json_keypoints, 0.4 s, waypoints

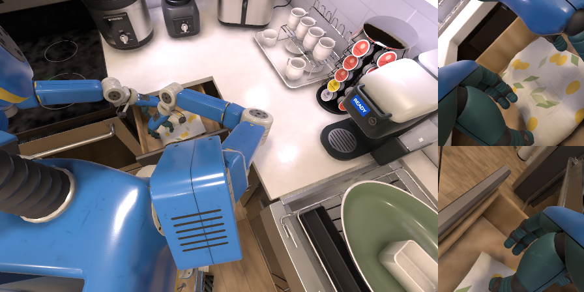R 428 18 840, 4 -9 -99, -41 91 -10, 46, tips 14 16 124, 21 77 125, 4 77 126. L 525 71 840, 1 -3 -100, -41 91 -3, 46, tips 15 -16 124, 21 -77 126, 4 -77 125. Base. Camera 5 -252 1609, 44 3 -90, 7 -100 0
{"right": {"points": [422.7, 29.0, 959.8, 441.2, -12.0, 843.8, 414.3, 47.7, 837.1], "thumb": [14.2, 16.0, 124.0], "index": [21.3, 76.7, 125.5], "middle": [3.9, 77.0, 125.7]}, "left": {"points": [523.6, 74.6, 959.7, 511.7, 100.7, 838.7, 538.4, 40.7, 841.0], "thumb": [15.1, -16.2, 124.4], "index": [20.8, -76.8, 125.6], "middle": [4.3, -77.0, 125.3]}, "base": [0.0, 0.0, 0.000]}

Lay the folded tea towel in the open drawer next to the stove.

{"right": {"points": [411.2, 46.9, 892.3, 435.1, -0.7, 779.9, 405.9, 57.1, 768.5], "thumb": [14.4, 15.9, 124.0], "index": [21.2, 77.0, 125.2], "middle": [3.7, 77.0, 125.9]}, "left": {"points": [514.8, 109.5, 891.5, 509.7, 119.7, 767.5, 539.5, 62.0, 779.1], "thumb": [15.4, -16.7, 124.5], "index": [20.7, -77.0, 125.6], "middle": [4.3, -77.2, 125.4]}, "base": [0.0, 0.1, 0.000]}
